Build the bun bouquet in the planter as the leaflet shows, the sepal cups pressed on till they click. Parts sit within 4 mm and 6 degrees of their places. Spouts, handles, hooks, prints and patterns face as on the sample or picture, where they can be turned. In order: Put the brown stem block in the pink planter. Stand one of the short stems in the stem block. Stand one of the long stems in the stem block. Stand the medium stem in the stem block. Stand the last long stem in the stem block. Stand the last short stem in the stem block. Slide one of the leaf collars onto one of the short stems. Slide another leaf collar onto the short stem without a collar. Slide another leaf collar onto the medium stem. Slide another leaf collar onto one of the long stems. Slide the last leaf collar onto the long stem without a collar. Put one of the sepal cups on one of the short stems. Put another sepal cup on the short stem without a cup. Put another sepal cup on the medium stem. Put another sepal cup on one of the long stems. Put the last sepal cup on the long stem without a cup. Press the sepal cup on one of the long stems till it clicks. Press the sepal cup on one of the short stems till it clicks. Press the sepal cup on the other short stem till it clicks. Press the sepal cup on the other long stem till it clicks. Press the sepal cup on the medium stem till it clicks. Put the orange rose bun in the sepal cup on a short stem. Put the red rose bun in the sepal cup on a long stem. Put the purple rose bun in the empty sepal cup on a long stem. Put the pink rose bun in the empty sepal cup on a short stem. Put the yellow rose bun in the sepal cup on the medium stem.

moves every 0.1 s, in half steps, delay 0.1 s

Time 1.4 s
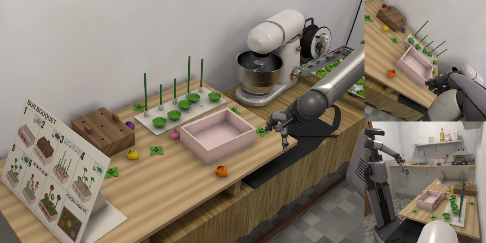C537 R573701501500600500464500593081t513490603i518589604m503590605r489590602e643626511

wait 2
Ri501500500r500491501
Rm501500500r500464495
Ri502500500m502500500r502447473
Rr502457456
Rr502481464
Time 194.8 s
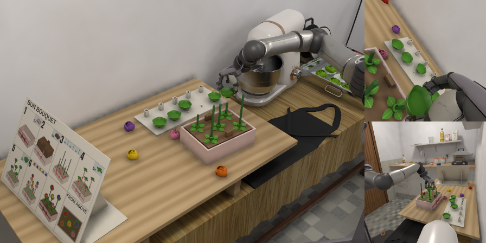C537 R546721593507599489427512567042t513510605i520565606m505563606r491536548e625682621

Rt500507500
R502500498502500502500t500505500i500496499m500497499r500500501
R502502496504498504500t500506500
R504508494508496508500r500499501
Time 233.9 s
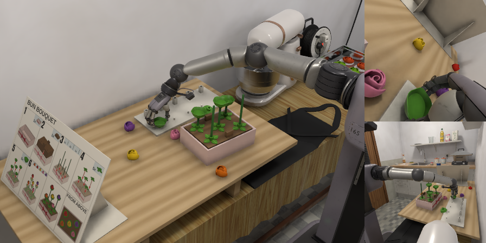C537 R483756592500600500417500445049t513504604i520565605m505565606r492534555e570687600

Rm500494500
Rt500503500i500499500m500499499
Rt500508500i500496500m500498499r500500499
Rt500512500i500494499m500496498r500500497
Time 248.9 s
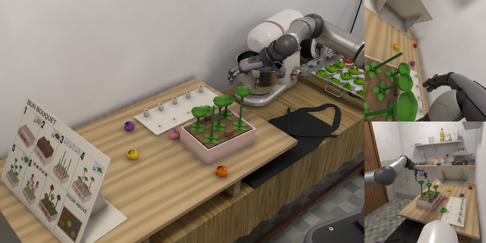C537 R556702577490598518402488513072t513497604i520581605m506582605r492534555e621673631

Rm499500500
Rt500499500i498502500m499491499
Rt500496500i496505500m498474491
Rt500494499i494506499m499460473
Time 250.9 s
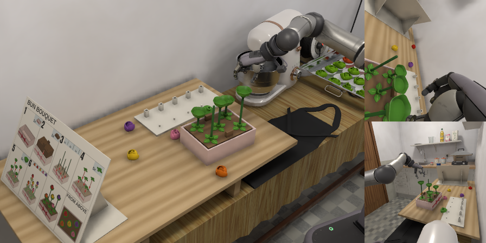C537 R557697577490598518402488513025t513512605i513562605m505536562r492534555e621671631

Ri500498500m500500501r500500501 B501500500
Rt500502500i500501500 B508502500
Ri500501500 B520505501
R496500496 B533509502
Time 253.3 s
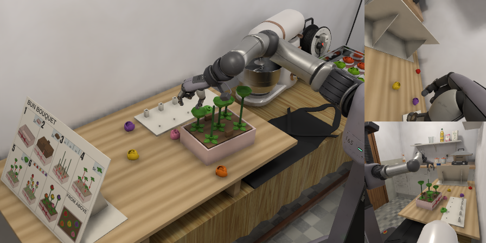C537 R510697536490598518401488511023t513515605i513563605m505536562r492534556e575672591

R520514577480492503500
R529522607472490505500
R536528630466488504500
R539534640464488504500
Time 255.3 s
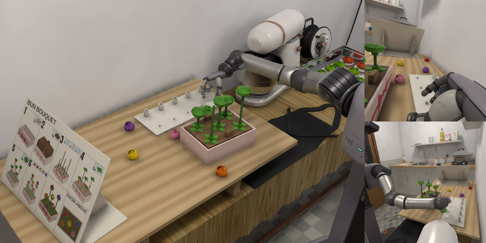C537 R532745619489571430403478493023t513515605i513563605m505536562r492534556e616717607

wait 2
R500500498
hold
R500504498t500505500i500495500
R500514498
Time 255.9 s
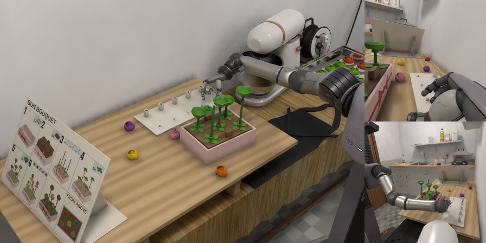C537 R532747619489570430403478493022t513515605i513563605m505536562r492534556e616717606

R500526498t500505500
R498536498t500505500i500495500
R498540498502500498500t500505500
R498536496t500505500i500495500
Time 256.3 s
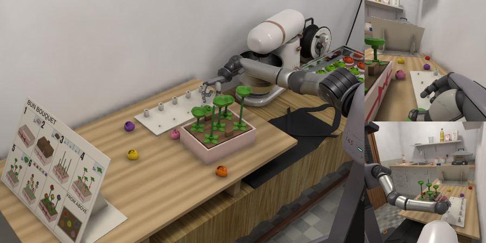C537 R532751619489570430403478493013t513521605i513557605m505536562r492534556e614718606

R500530496t499505500i500495500
R500522498t499505500i500495500
R500516498t499500500i500495500
Rt499502499i500498499
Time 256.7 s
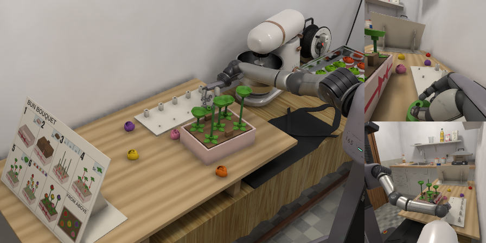C537 R532756619490571430403479493007t513526605i513553606m505536562r492534556e613718605

R500506498500500500500t500507498i501494498m500500499r500500498
Rt500510497i501493497m500500497
Ri501493498r500500497
Rt500508498m500500497
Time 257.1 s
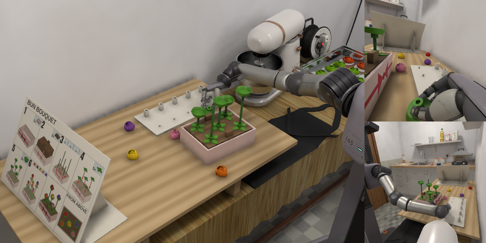C537 R532756619490571430403478493006t513526605i513552605m505537561r492534554e612719605

Rm500500497r500500498
Rr500500498
hold
Rm500500497r500500498
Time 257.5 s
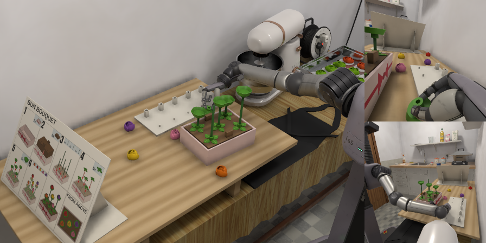C537 R532756619490571430403478493006t513527605i513552605m505537557r492534551e612719605

hold
hold
R500486496m500501499r500501498
R500472496
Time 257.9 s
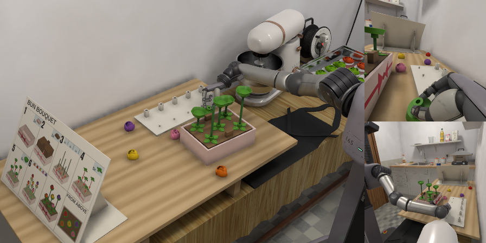C537 R532756619490571430403478493006t513527605i513552605m505537555r492534550e613718605

R498454496t500506498i501493498
R498442496504502498500t501505499i501494499r500501500e518488509
R490430494514506495500m500499501r500500501e525482513
R478422489524512491500
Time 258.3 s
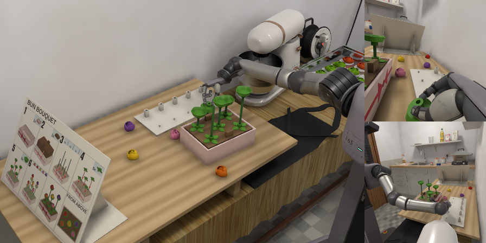C537 R531749619490573432402480493006t513526605i513552606m505537555r492535549e616717606

R455420480535516488500
R433422471539518484500
R416434460543518484500
R404448449545520484500e453434516
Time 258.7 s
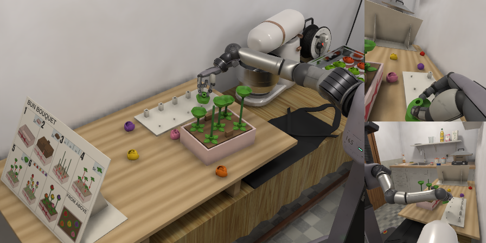C537 R523737616491585449401489499006t513526605i513552606m505537555r492535549e617708610

R401462441545520484500
R399472433545520484500
R401482427545520484500
R406492419547520484500t501507498i501493498
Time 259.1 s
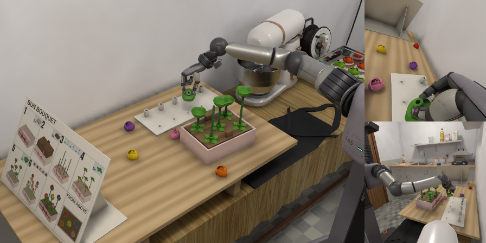C537 R507732608496596472400498508006t513526605i513552606m505537555r492535549e606697611

R414500412547522484500
R423506402547522484500t501509498i501491498r500501499
R435512395545520486500i501491497m500501499
R447518389545520486500
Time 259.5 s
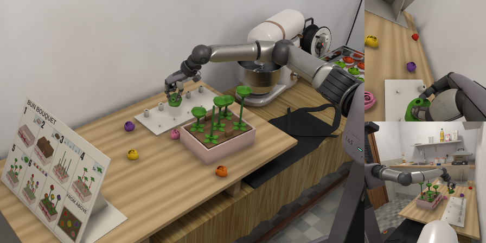C537 R494733594503600498402504519005t513527605i513552606m505537555r492536549e590685605

R461524386545520484500
R474528383545522484500
R486532381547522484500
R498534382547520484500
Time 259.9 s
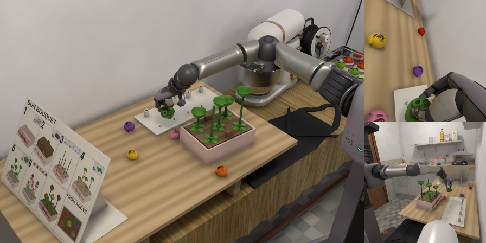C537 R489738577514597521405506532006t513526605i513552605m506538554r492536548e573676591

R508536382545520484500
R517538385545520484500
R525542387545520484500
R529546389545520482500
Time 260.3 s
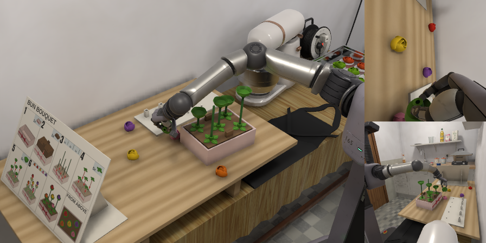C537 R491744560526587542410505544006t513526605i513552605m506538554r492536548e560675569

R533550395545520482500e461560346
R535554404543520484500
R532552425535516488500
R524544449526510491500
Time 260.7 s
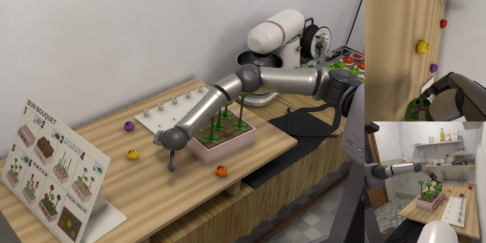C537 R496752545539572558416502554006t513526605i513552605m506538554r492536548e556685545

R515528475516506495500
hold
R504504496t501507498i501493498
R502500498500500500500t501506498i501494498
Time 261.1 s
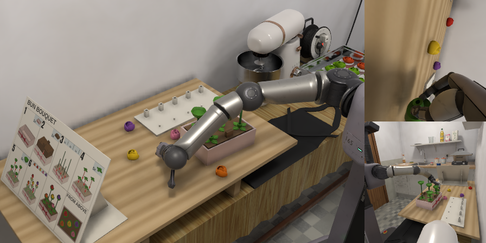C537 R498755542542567562417500556006t513526605i513552605m506538554r492536548e556690538

Ri501495499m500499501r500499501
Rt500506499m500499502
Rr500499502
Rt500505499
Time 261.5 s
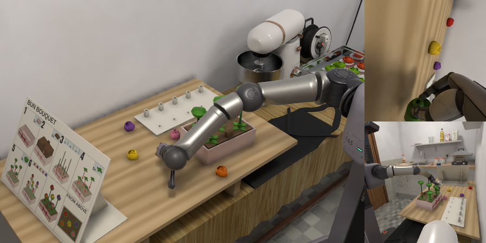C537 R498755542542567561417500556006t513526605i513553606m506537556r492535550e556691538

R502496502
hold
hold
hold
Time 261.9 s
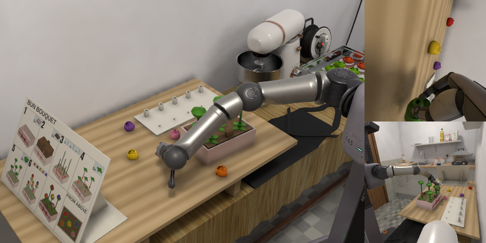C537 R498755542542567561417500556006t513526605i513553606m506537556r492535551e556690538

hold
R502506500
R502512500
R502518498
R502518498
R500516496
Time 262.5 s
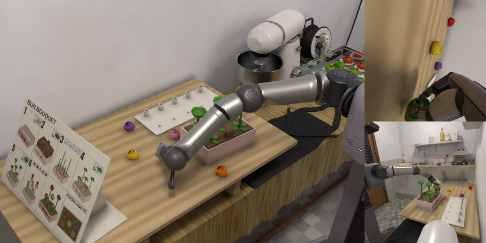C537 R498757542542567561417500556006t513526605i513553606m506537556r492535551e556692537

R498512494
R498510494
R498506494
hold
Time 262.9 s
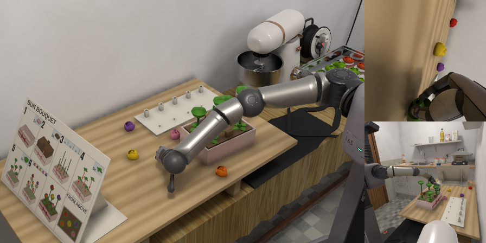C537 R497760542542567561417500556006t513526605i513553606m506537556r492535551e557695535

hold
hold
hold
hold
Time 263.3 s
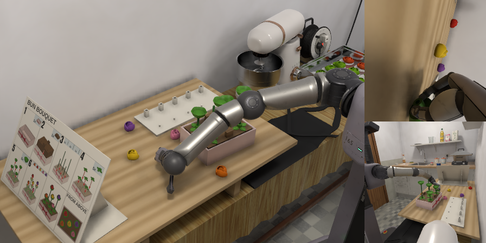C537 R497760541542567561417500556006t513526605i513553606m506537556r492535551e557695534

hold
R504498498t501506499i500493498m500500501
hold
Ri501493498
Rt501506498
Rm500500499
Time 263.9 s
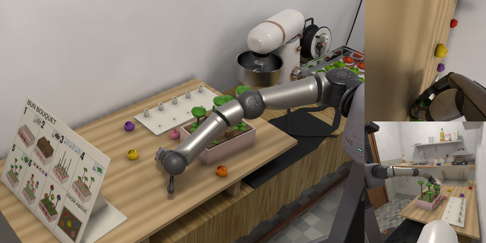C537 R497760541542567561417500556006t513526605i513552606m506537557r492535551e557695535

Rr500500499
hold
Rt501503499i501496499
Rt500500501i500501500m500500501r500500501
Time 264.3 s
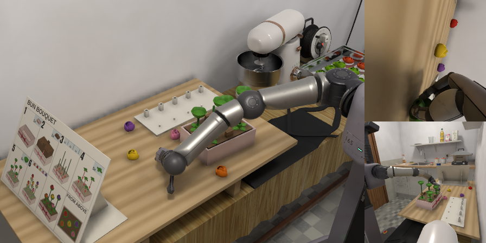C537 R497760541542567561417500556006t513526605i513552606m506537556r492535550e557695535

Rt500499500i500502500r500500501
Rt500498500i500503500
Rt500496500i500504500
Rt500492500i500507500m500500501r500500501
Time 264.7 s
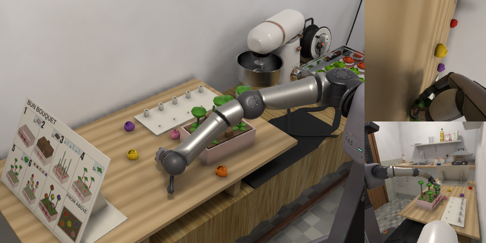C537 R497760541542567561417500556009t513524605i513555606m506537557r492535551e557695535

Rt500491500i500508500m500500502r500499503
Rm500500504r500499504
Rm500500504
Rt499499499r500500502
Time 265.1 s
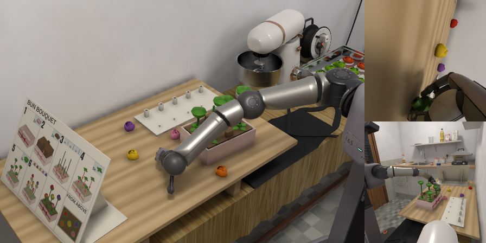C537 R497760541542567561417500556022t513516605i513563606m506536560r492534554e557695535

hold
hold
hold
hold
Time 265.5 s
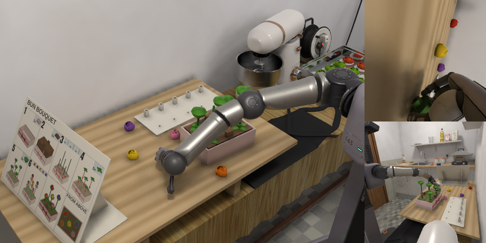C537 R497760541542567561417500556022t512515604i513564606m506536562r492534555e557695535

R500496496
R494492490
R489490481
R485486475
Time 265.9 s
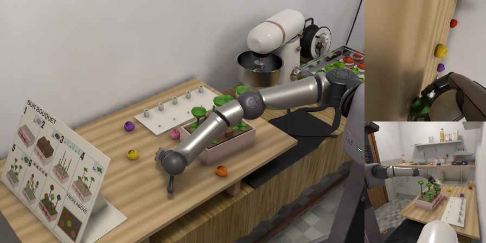C537 R497760541542567561417500556022t512515604i513564606m506536562r492534555e558696533

R485486475
R489488479e531556433
R495490486e531552439
Re522536459
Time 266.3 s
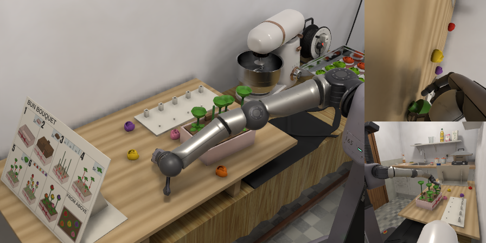C537 R494758537542567561417500556022t512515604i513564606m506536562r492534555e562703523

hold
R502496498
hold
hold
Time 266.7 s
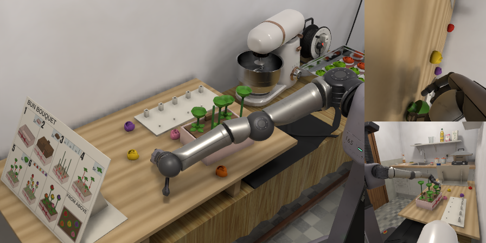C537 R494758536542567561417500556022t512515604i513564606m506536562r492534555e563705521

R500484498t500504500i499495499e476462533
R502470498t500505500i499494499e466436548
R502456502498500502500i500494500
R506450502494500504500t500504500i500496500
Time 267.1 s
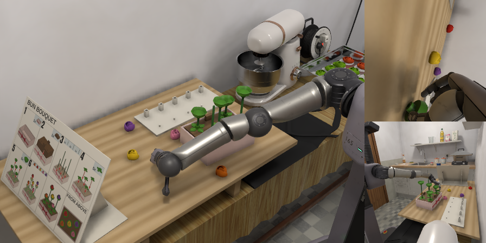C537 R493755536542567562417500556017t513519604i512559605m506536562r492534555e559698526

R506452504488502507500t500503500i500496500
R506460504481502513500t500503500i500495500
R508468506477502517500t500503500i500495500
R510472506473500519500t500504500i501495500
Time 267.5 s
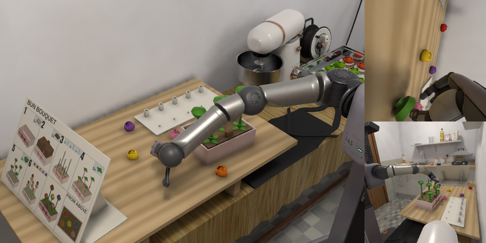C537 R494749537539573557417500557011t513522604i513554605m506536562r492534555e556685537

R512474509473500519500i501495500
R512476511473500517500t500504500i501495500
R513478513473502517500t500504500i500495500e506464578
R513480515473502517500t500504500i500495500
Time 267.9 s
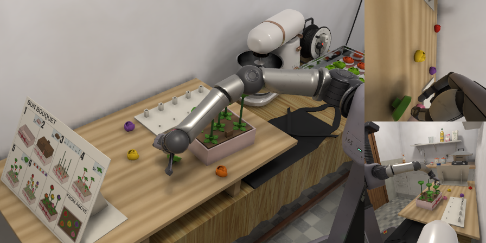C537 R495746538531584545418500557003t513526604i514548606m506536562r492534555e556677549

R515482515473502519500t500504500i501495500
R515484517475500519500t500504500
R515488515475500517500t500504500
R515492517477500517500t500504500
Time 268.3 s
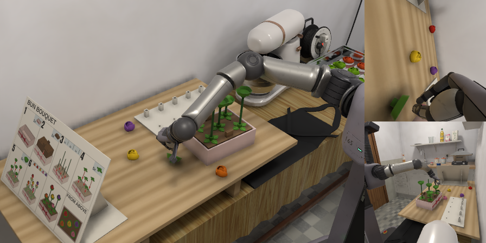C537 R496743540522592533418500557000t513531604i514543606m506536562r492534555e559673561

R515496517477502515500t500504500
R513498515479502515500t500504500i500498499
R513500515479502513500t500505498i500494498
R511502513481500513500t500504498m500500498r500500498
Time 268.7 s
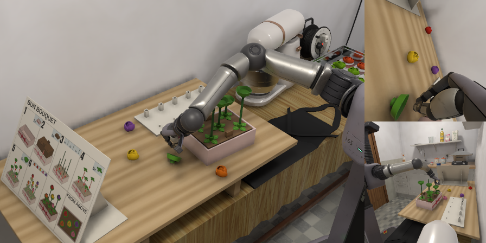C537 R498743542514597521418500558000t513534605i514543606m506536562r492534555e562672571

R512504511481500513500i501494498m500500497
R510506508483500513500r500500497
R508510508481500513500m500500498
R508512506481500513500m500500498r500501498
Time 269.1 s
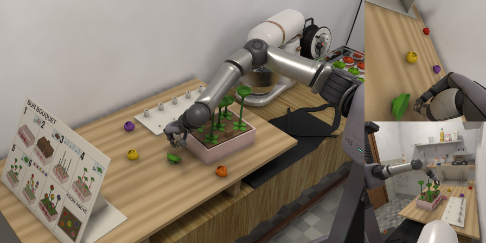C537 R499744544507599511418500558000t512533604i514542605m506536559r492534553e565672578

R506510506483500511500
R506510502486500509500i501496499
hold
R502502500494500504500
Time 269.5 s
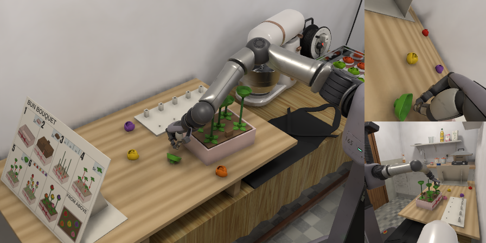C537 R500746544501600502418500558000t512533604i515542605m506537557r492535551e567674582

Rt500504499
hold
R502498498t500503499
Ri500497499
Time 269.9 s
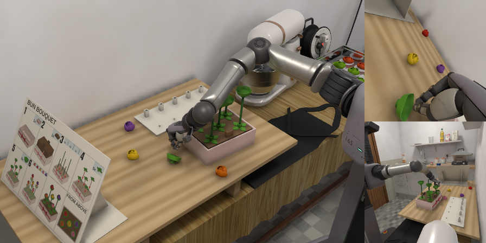C537 R500746544500600500418500558000t512533604i515542605m506537557r492535551e567674583

R502502500500498500500
R500506502500494500500
R500514506502488500500
R498518508502482500500
R496522506502480500500
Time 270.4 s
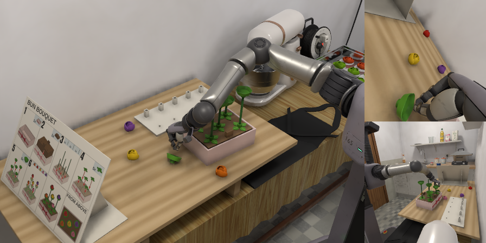C537 R500748545500600500416500555000t512533604i515542605m506537557r492535551e568675583

R496526500
R496526496
R498524494
R496518492e492514492
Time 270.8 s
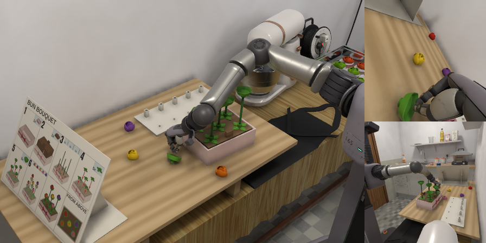C537 R499752545500600501412500548000t512533604i515542605m506537557r492535551e567676583

R495510488e492508490
R495504486
R493500484
R495500484
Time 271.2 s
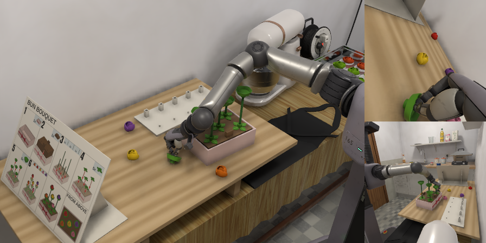C537 R498754544500600501412500548000t512533604i515542605m506537557r492535551e566677581

R493500484
R495498484i501498499
R495496486
R496490492
